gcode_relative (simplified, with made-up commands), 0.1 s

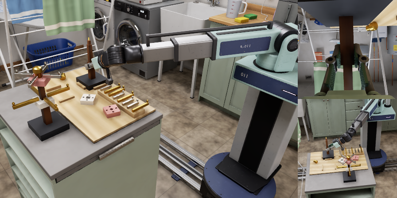R 629 -594 103, 0 -87 -50, 100 1 0, 23. Base. Camera 1222 390 635, -60 -60 -53, -72 69 4

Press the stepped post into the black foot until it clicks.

G91 G1 X0.0 Y-0.4 Z-2.8 A0.0 B0.0 C0.0 S0.0
